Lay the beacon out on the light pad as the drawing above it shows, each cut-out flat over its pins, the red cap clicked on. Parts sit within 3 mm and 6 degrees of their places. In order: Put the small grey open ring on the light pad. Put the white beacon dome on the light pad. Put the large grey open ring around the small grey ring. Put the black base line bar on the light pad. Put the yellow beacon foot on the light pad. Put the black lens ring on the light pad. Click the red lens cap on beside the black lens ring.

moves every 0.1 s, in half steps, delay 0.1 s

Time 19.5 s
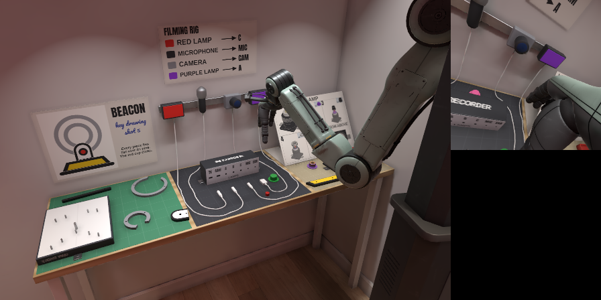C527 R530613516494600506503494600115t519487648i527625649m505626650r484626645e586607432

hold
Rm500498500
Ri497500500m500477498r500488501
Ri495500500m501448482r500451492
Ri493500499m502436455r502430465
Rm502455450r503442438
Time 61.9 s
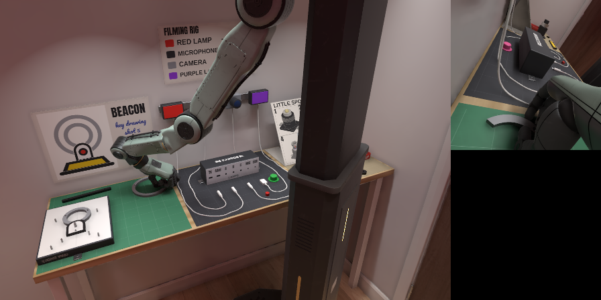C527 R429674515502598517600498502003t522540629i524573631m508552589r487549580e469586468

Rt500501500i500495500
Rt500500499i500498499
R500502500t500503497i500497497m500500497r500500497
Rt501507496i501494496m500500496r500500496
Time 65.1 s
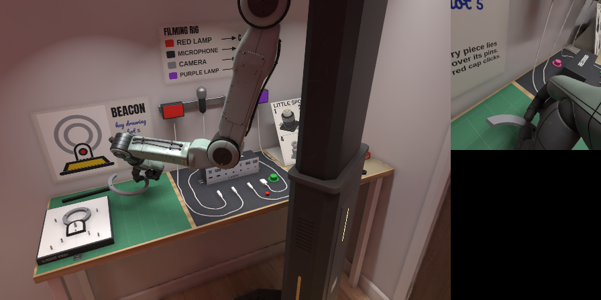C527 R411656503467593518570511570001t523541628i524568631m508554576r486551568e494599451

R477464474509468497500
R477466474509468499500
R481470479507472498500
R486478485507480498500
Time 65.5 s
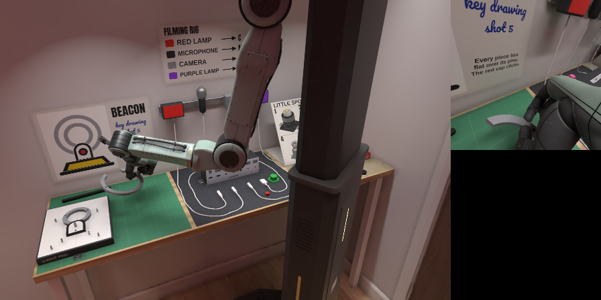C527 R406648497465592516551504586001t523541628i524568631m508554576r486551568e498600448

R490486491504488499500
hold
hold
hold
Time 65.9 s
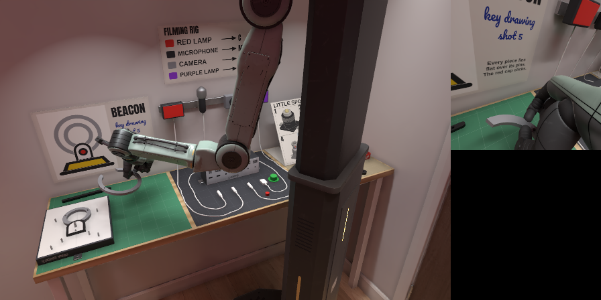C527 R404646496465592516544501590001t523541628i524568631m508554576r486551568e499600447

R500498500
Re502508501
R500498500e500516500
Re500522500
Re497526501
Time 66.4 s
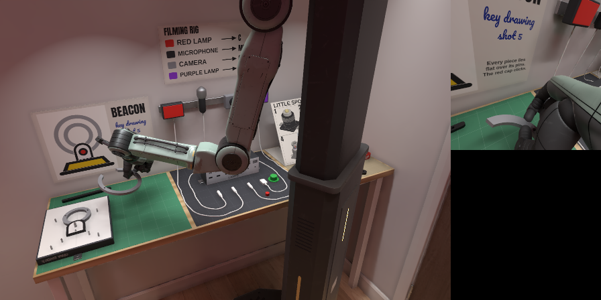C527 R404645495465592516544502590001t523541628i524568631m508554576r486551568e499602447

Ri502492495e496530501
R500498500e496534501
Re494536500
Re493538502
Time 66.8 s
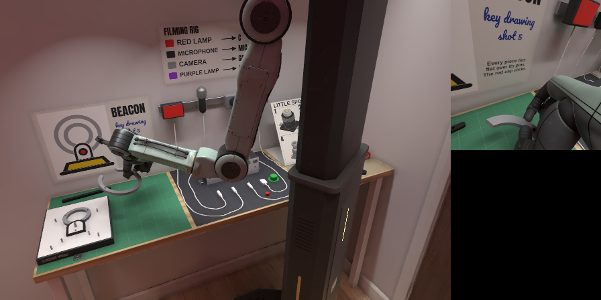C527 R404645496465592516544502590001t523541628i525568631m508554576r486551568e498608447

Re491538501
Re491538501
Re491536501
R500500500e491532501
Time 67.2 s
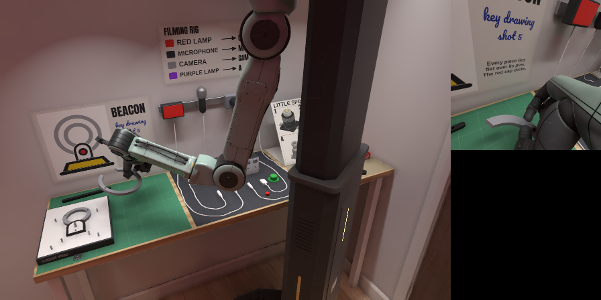C527 R404645495465592516544502590001t523541628i525568631m508554576r486551568e496619448

Re491526501
R500502500e493522502
Re496516501
hold
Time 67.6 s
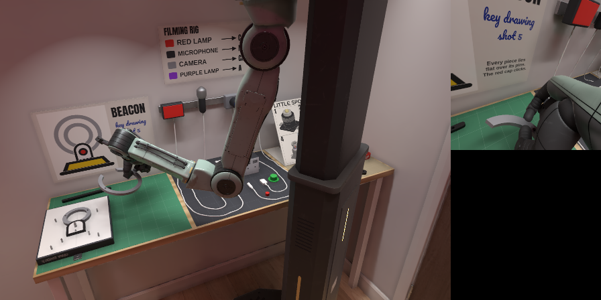C527 R404645495465592516544502590001t523541628i525568631m508554576r486551568e495623448

hold
hold
hold
R495494496503490499500
R491488489505482497500
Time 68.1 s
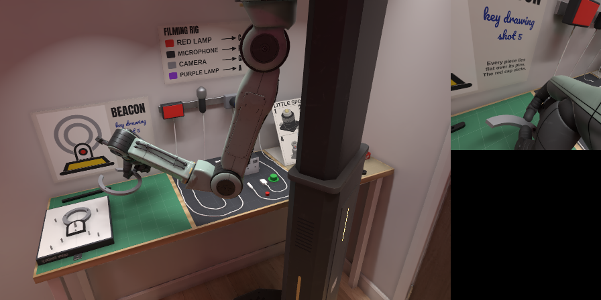C527 R404645495465592516542501591001t523541628i525568631m508554576r486551568e495624448

R487490483507476498500
R483494480509468499500
R480496477511466497500
R479498474511466497500
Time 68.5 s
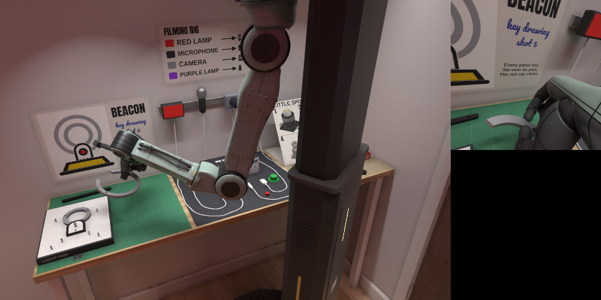C527 R400643491464592514520493598001t523541628i525568631m508554576r486551568e499625446

R480500477511466497500
R480500477511464499500
R481500475511464499500
R480500477511466499500
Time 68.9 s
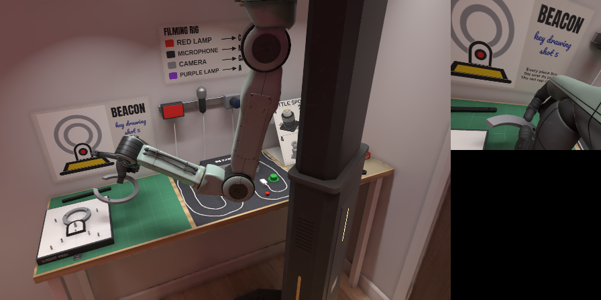C527 R396643486462592512497485599001t523541628i525568631m508554576r486551568e503626446

R478502476511466497500
R478504476511466497500
R478502476511466499500
R478502476513464500500
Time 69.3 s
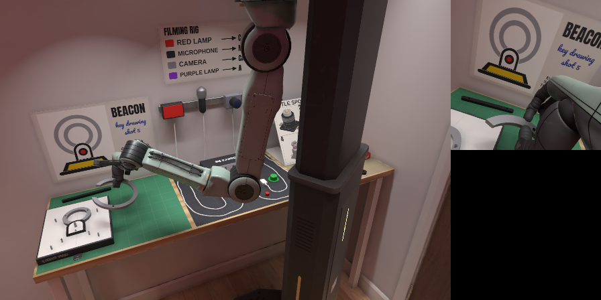C527 R391644480461592511471477593001t523541628i525568631m508554576r486551568e507626445

R478504476513464500500
R476504477511466499500
R476504477511466497500
R476504477511466497500
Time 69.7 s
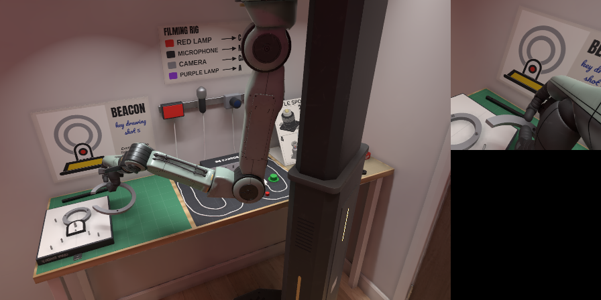C527 R385644474460591509444468577001t523541628i525568631m508554576r486551568e510627445

R476506477511466499500
R476506477511466499500
R476506477511466497500
R473506479511466497500
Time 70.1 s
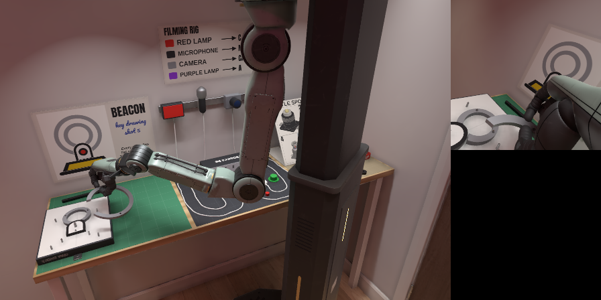C527 R379646469460591507426463556001t523541628i525568631m508554576r486551568e510627445

R471506478509464497500
R471504478510464495500t501507498
R471506478510466495500
R471508478510466495500
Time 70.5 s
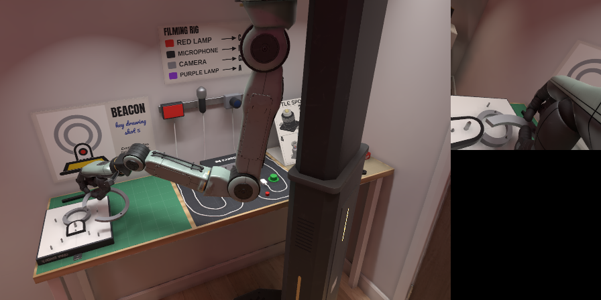C527 R373647464462592505413462531001t523540629i525568631m508554576r486551568e506626446

R469508479508464494500
R467506479506464494500
R464506480507466492500
R464508480507466490500
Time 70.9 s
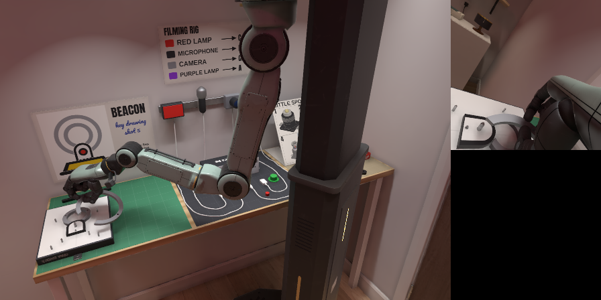C527 R367649459465594502407465507001t523540629i525568631m508554576r486551568e500625448

R464510482504466489500
R462510481502466486500
R459510483501466484500
R459512485499468483500
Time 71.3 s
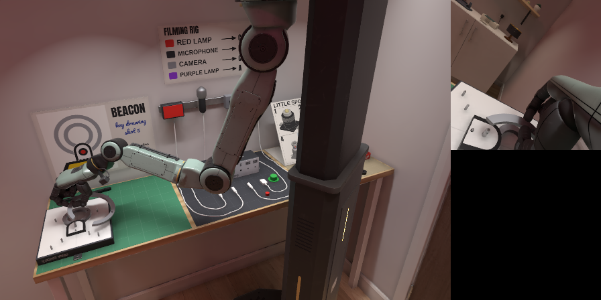C527 R359651455474597498405474481002t523540629i525568631m508554576r486551568e487621451

R458512487498470480500
R457512488497472478500
R461516492494476479500
R466518493493480481500
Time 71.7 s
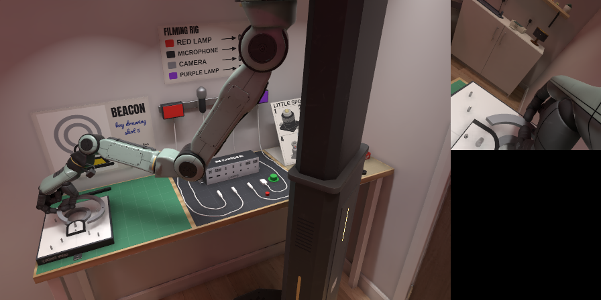C527 R350655452490599492409488460002t523540629i525568631m508554576r486551568e467612455

R475522494495484484500
R482528496495488488500
R492526498496494492500
hold
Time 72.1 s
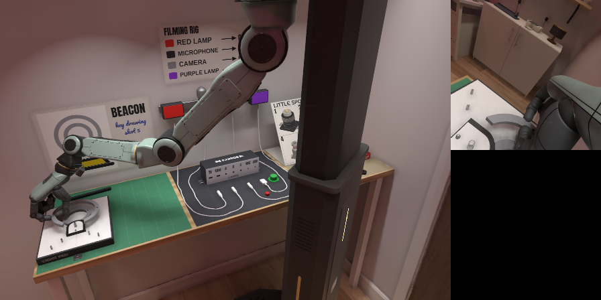C527 R345661450503599488413496450002t523540629i525568631m508554576r486551568e452600459

R500500500
hold
hold
R498500499503492497500
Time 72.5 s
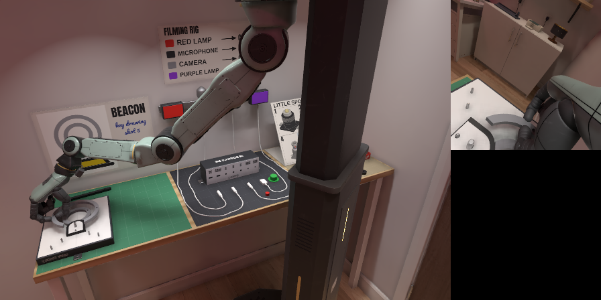C527 R345661450503599487413496450002t523540629i525568631m508554576r486551568e451599459

R496498499506486494500
R496496499505490497500
hold
hold
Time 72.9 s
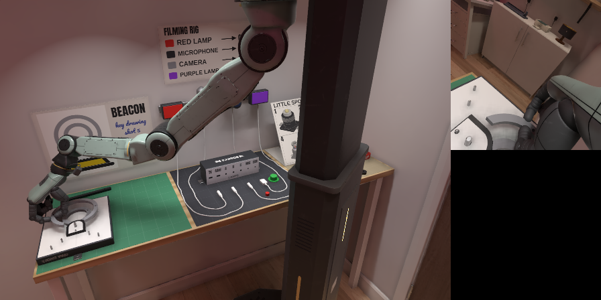C527 R345661450506599491417500444002t523540629i525568631m508554576r486551568e448595460

hold
R499502502503500497500
R499506502504500495500
R500506500
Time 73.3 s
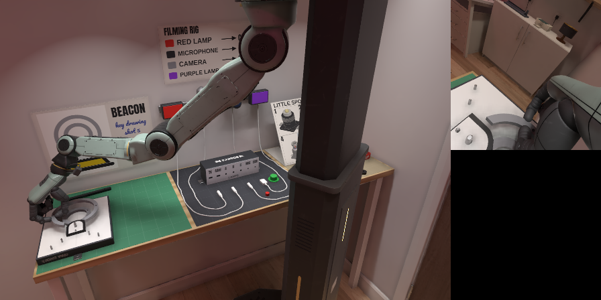C527 R345662450508599492417502444002t523540629i525568631m508554576r486551568e446594459

R500508500
R500508500
R500508500
R500508500
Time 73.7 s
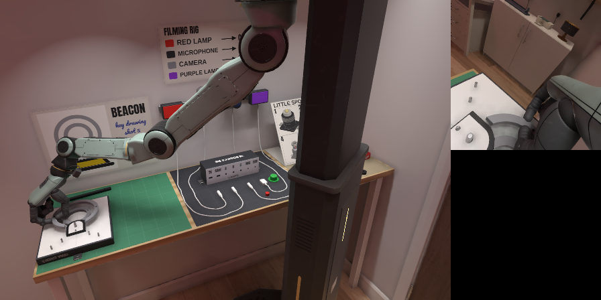C527 R345663450508599492417502444002t523540629i525568631m508554576r486551568e446594459

R500508500t501508496
R500504500
hold
hold
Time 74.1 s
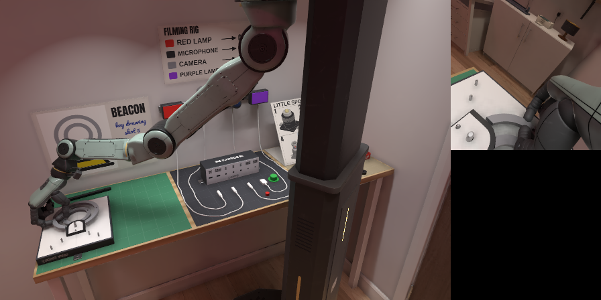C527 R345665450508599492417502444001t523540629i525568631m508554576r486551568e446593460

hold
R500502500
R500504500t501506498i501494497
Rt500502499i500498499
Rt500499500i500501500
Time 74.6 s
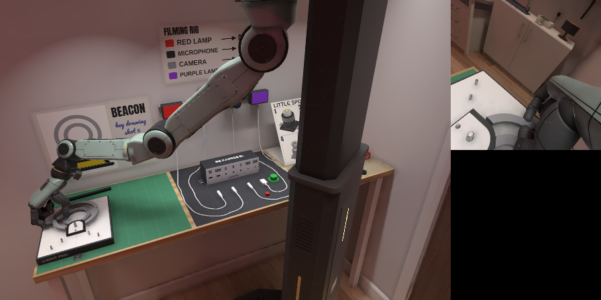C527 R345665450508599492417502444002t523540629i525568631m508554576r486551568e446593460

hold
Rt500499500i500501500
Rt500499500i500501500
Rt500496500i500503500
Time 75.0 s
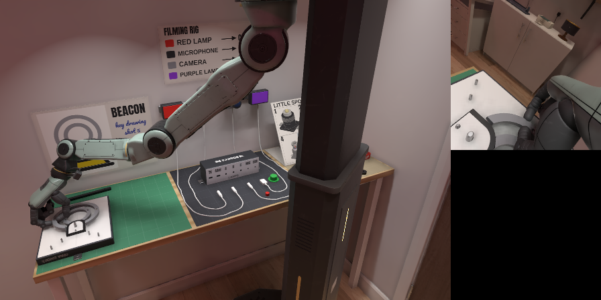C527 R345665450508599492417503444004t523539629i525569631m508554576r486551568e446593460

Rt500496500
Rt500496500
Rt500496501
hold
R500494500
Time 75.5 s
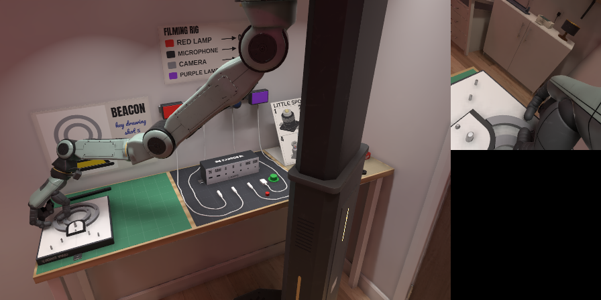C527 R345665450508599492417503444008t523536628i525572631m508554576r486551568e446593460

R502486501
R502476501t500501500i499502500m500499503r500499502
R501468503t500503500m500498508r500499506
R508464509t499504500m500498509r500497508
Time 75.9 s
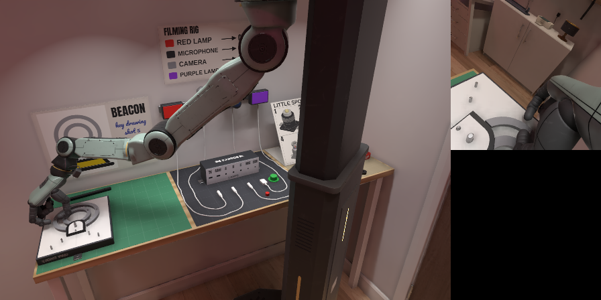C527 R345661450508599492417502444010t523534629i525573631m508554578r487551569e447594459

R514468515m500499508r500498508
R515478518m500500506r500499505
R513486517r500500503
R508494509r500500502
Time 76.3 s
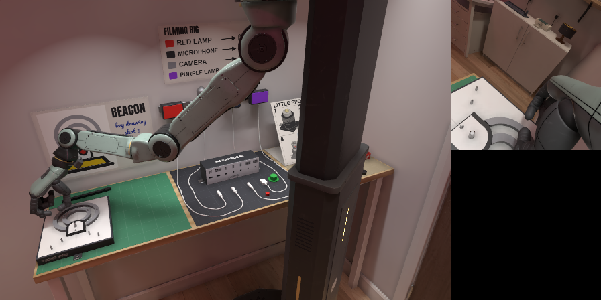C527 R347655453508599492417502444006t522537629i524574631m508552587r487548578e449597460

hold
R500500500m500500501
hold
hold
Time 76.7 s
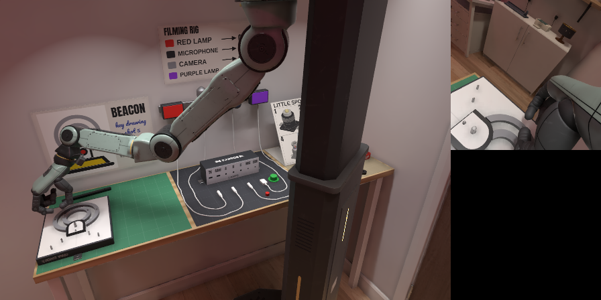C527 R348655454508599492417502444006t522538629i524574631m508552589r487548580e450597461

Rt500496505i498506507
Rt500483516i496521517
Rt501466519i496539517
Rt499459512i498538509
Ri500527500
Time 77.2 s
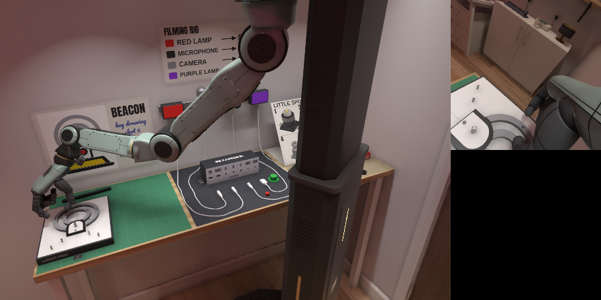C527 R348655454508599492417503444036t523520645i520598648m508552590r487548580e450597461

Rt497484499
Rt498492499
hold
R502498501t500505501i500499501
R507490504502504507500t500509501i500495501
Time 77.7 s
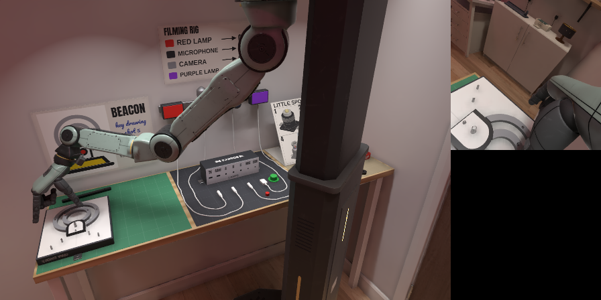C527 R348655454508599492417503444082t520487648i520625648m508552590r487548580e450597461

R515482511504510514500t500511501i500492502
R524478518507516519500t500511500i500492501
R531480522507522523500t499510500i499494499
R534482526507524523500t499510500
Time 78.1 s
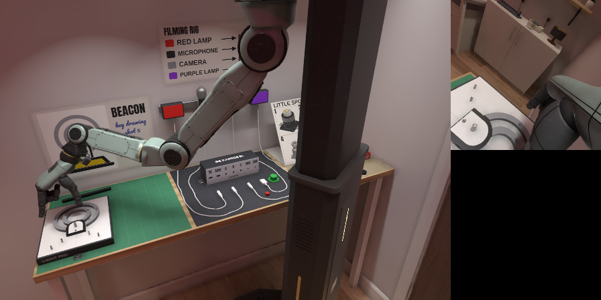C527 R351651457499600495413496450063t520500649i520612652m508552590r487548580e459605459

R531484529505526523500t500510500i500499498
R528484530503528524500t500510500i500497499
R528486532502530521500t500509500i500493500
R523488533500532519500t500509500i500490500
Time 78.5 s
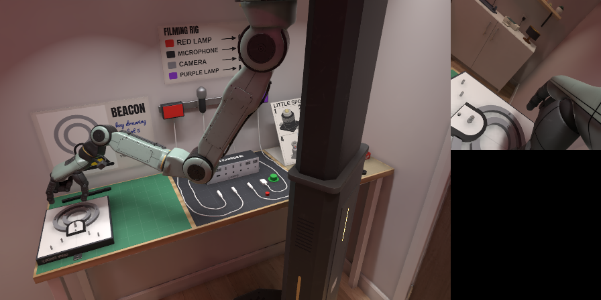C527 R357647463480598501407481468048t519513649i519609650m508552590r487548580e476616456

R521490534498532518500t500509500i500490500
R517490533494532517500t500508500i500490500
R513492531493534515500t500508500i500490500
R510494533494534513500t500509500i500489500
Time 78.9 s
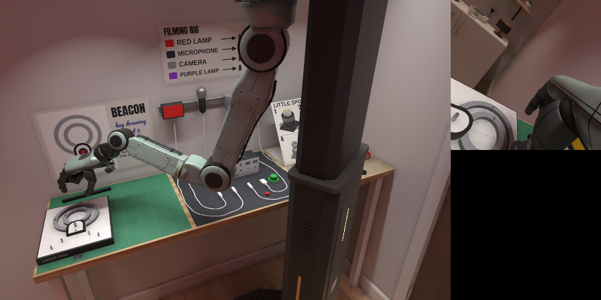C527 R361645471467594505406468492031t519523649i519596650m508552590r487548580e488622453

R509496532492534512500t500509500i501489500
R506496533490534511500t500503500i501489500
R504500533489534509500t500503500i500494500
R502502532487534506500t500502499
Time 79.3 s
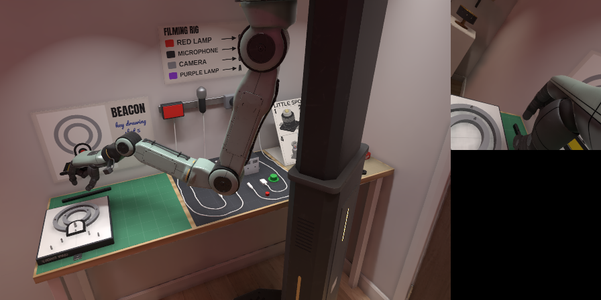C527 R363643478460591508410460519015t519533649i520582650m508552590r487548580e494623452

R498504531486532506500t501507498i501494498m500500499r500500499
R497506530486532506500t500501500i500498500m500501500r500500501
R495508530486534504500i500499500r500500501
R493510529484532503500m500500501
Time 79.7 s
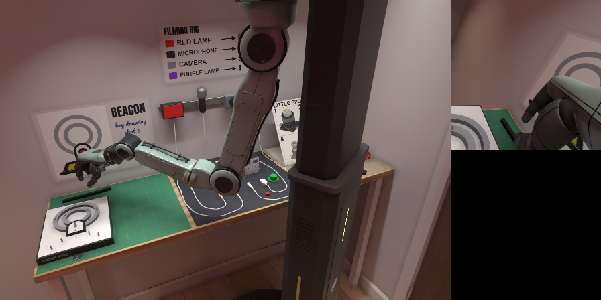C527 R363644486458590507421459545008t520537648i521577649m508552589r487548579e494624451

R491514529482532503500
R491518529481532500500r500500499
R490520526481530500500
R487522527481530500500
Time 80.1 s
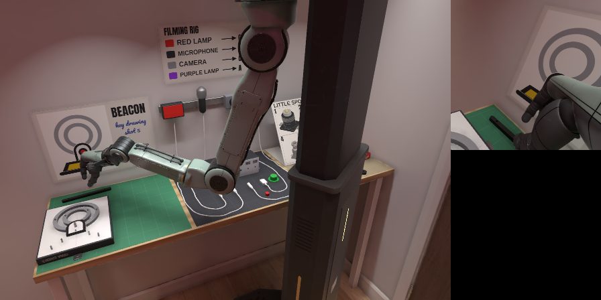C527 R361647492458591505435466568011t519535649i521578650m508552590r487548580e490622452

R485524527480530498500
R483528526478530497500
R481532526478530497500
R482536524478528495500
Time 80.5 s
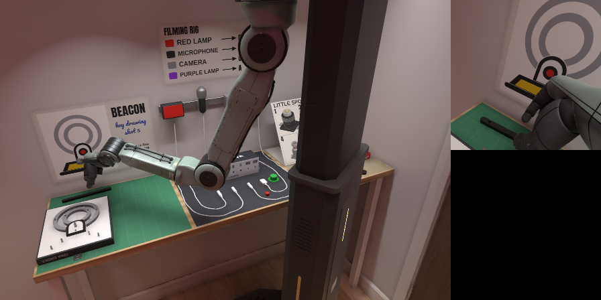C527 R357654498459591498456482588011t519535649i521578650m508552590r487548579e479618455

R481538521480526496500
R484536518484520497500
R487532513489514496500
R494520506
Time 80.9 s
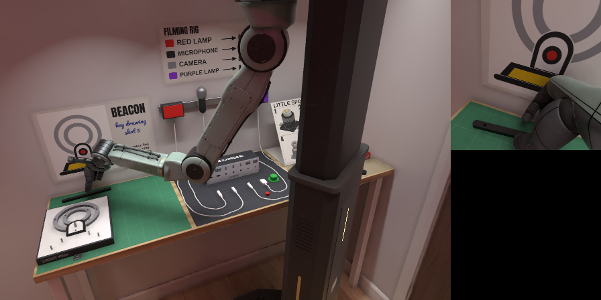C527 R353661502461592493470495595011t519535649i521578650m508552590r487548579e472614457

R497504501498502499500
hold
hold
R496510501
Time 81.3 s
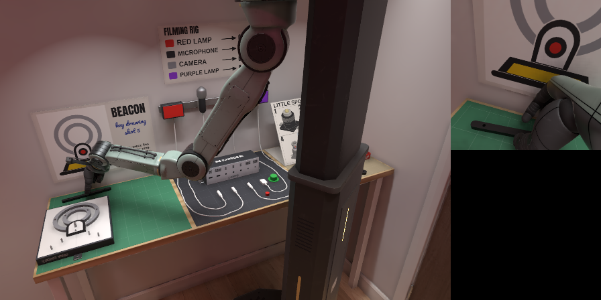C527 R352664503462592491473498596011t519535649i521578650m508552590r487548579e470613458

R490522499502502501500
R492524499
R496520499500500500500
R500510500
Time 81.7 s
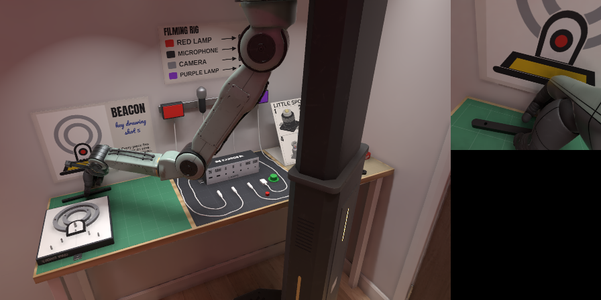C527 R351667503461592492474497597011t519535649i521578650m508552590r487548579e468612458

hold
hold
Rt499502500i500499500
Rt499505500i500495500
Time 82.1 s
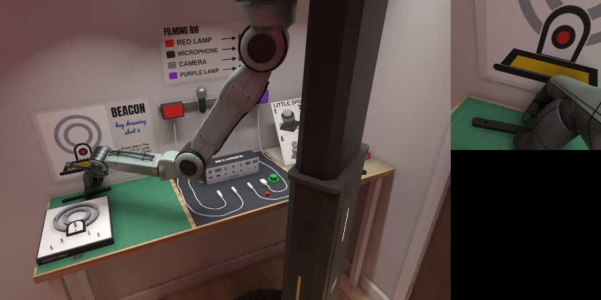C527 R351668503461592492474497597011t520535649i521578650m508552590r487548579e468612458

Rt500506500
Rt500506499i501495500
Rt499506499i500495500
Rt499505500i501495500
